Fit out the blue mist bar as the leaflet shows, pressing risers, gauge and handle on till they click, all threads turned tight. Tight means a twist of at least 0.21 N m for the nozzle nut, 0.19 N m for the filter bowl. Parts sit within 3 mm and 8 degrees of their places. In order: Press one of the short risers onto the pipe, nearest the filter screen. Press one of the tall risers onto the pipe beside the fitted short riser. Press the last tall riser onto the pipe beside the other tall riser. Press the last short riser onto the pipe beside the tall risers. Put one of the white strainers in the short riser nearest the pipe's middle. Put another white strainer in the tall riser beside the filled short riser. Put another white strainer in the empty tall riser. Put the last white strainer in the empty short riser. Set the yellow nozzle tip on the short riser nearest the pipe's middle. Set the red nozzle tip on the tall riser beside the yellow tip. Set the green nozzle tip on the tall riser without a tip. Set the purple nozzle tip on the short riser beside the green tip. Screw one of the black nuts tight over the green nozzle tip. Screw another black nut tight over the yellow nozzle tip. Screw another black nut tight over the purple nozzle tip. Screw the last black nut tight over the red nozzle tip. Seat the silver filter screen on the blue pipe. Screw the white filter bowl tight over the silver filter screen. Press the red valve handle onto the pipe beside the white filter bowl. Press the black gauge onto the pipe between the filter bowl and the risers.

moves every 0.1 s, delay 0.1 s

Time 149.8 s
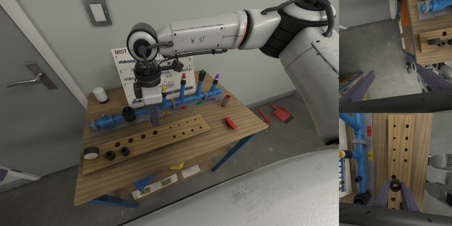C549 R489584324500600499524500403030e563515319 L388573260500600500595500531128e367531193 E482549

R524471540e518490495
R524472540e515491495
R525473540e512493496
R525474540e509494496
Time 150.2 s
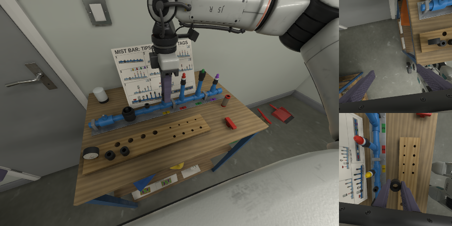C549 R500571342500600499524499403030e571512318 L388573260500600500595500531128e367531193 E482549

R525475541e505494497
R525477542
R525481542
R524488540
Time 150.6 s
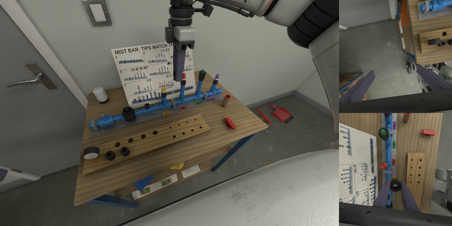C549 R510563358499600499524499403030e571510317 L388573260500600500595500531128e367531193 E482549

R518500530
R511511518
R505510508
R501503502501500500500
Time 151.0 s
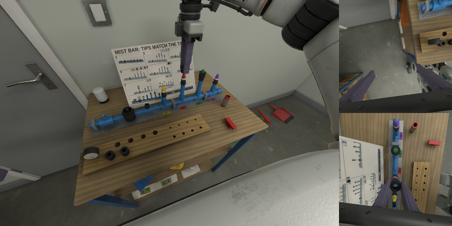C549 R516564367500600499524499403030e570512318 L388573260500600500595500531128e367531192 E482549

R500500500
hold
hold
R499502500
R499503500
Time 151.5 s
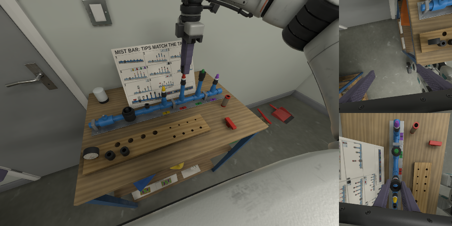C549 R516565367500600500524500403030e570512318 L388573260500600500595500531128e367531193 E482549

R500504500
R500505500
R500506500
R500506500
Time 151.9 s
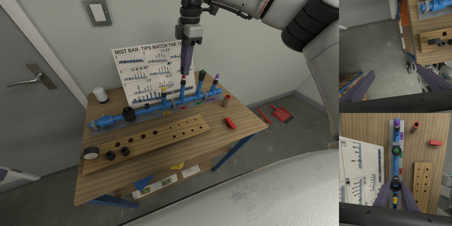C549 R516567367500600500524500403030e571513318 L388573260500600500595500531128e367531193 E482549

R500506500
R500505500
R500505500
R500505499
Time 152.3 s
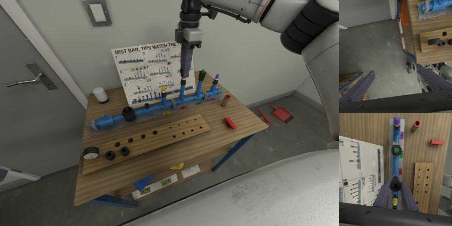C549 R516569367500600500524500403030e571514318 L388573260500600500595500531128e367531193 E482549

R500506499
R500506500
R500505501
R500505500
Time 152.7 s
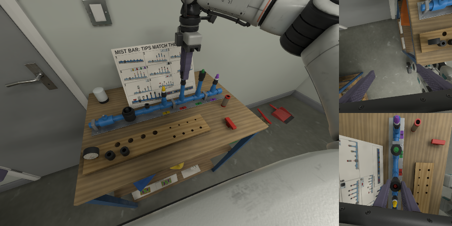C549 R516572367500600500524500403030e572515318 L388573260500600500595500531128e367531193 E482549

R500506500
R500506500
R500505500
R500505500
